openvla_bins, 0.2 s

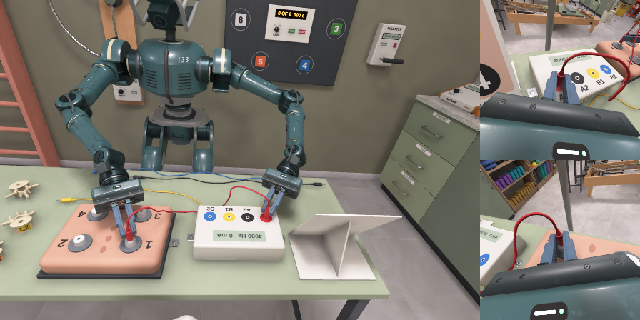R -261 164 579, 44 79 -44, -85 21 -48, 12. L 79 139 694, -48 72 -50, -87 -32 37, 12. Base. Camera 564, 9 -84 -53

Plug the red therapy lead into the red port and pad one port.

127 134 133 132 127 130 0 127 134 133 133 129 129 0 128 128 128
